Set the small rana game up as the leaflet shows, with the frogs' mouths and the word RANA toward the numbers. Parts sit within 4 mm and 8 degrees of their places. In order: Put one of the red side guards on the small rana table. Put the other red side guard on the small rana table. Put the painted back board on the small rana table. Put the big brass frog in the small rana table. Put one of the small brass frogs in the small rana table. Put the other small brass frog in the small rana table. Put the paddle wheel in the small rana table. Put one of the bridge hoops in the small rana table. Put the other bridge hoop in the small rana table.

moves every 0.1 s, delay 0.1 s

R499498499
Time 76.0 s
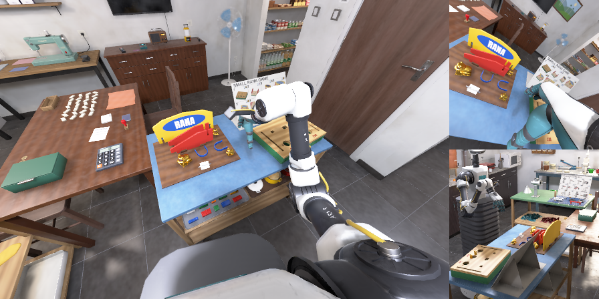C548 R517597360500600500478500598096t515488623i521606624m504606625r487607622l472604602e561609304 E487548

hold
R498498499500500501500
R496499500501500503500
R493499502501500505500
R491499503501501507500
R488499504501501509500
R486498504501501512500
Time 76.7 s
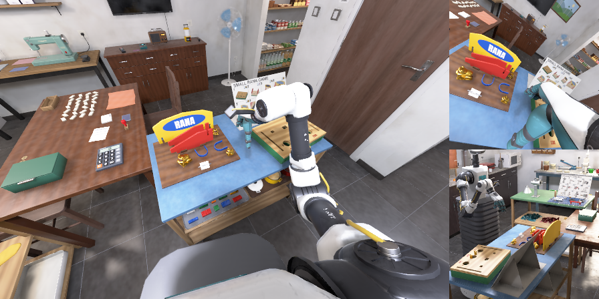C548 R515597361493600501479498598096t515488623i521606624m504606625r487607622l472604602e562609303 E487548

R483497505501501515500
R482496505500502517500
R480495506499502520500
R479493506498503523500
R479490506497504526500
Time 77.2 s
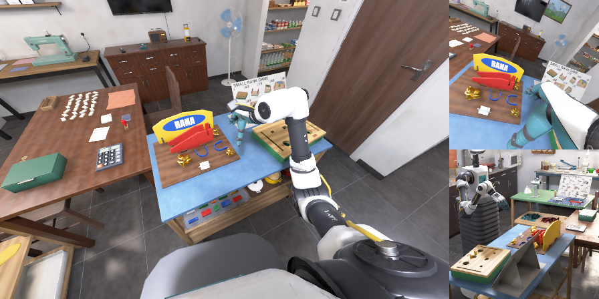C548 R505596364466594501483493598096t515488623i521606624m504606625r487607622l472604602e563611301 E487548

R479488506496505529500
R481484506495506531500
R483481507493507534500
R488477509491507536500
R493474511488508539500
